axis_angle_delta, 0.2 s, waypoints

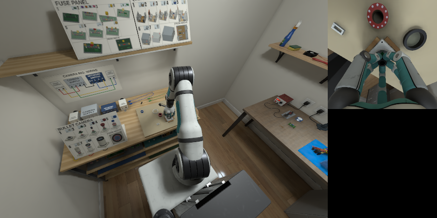R 558 -183 68, 0 0 -100, -25 -97 0, 16, tips 0 -16 146, 15 -5 146, 9 13 146, -9 13 146, -15 -5 146. Base. Camera 12 151 952, 56 -28 -78, -45 -89 0

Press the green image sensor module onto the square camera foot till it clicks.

position: 0.0 0.0 0.4; rotation: -0.33 -0.32 0.89 0.9; gripper: 0.1; thumb: 0.0 1.4 -0.8; index: -1.8 0.7 -1.1; middle: -1.0 -1.5 -1.1; ring: 1.1 -1.5 -1.1; little: 1.8 0.6 -1.1
base: 0.0 0.0 0.0
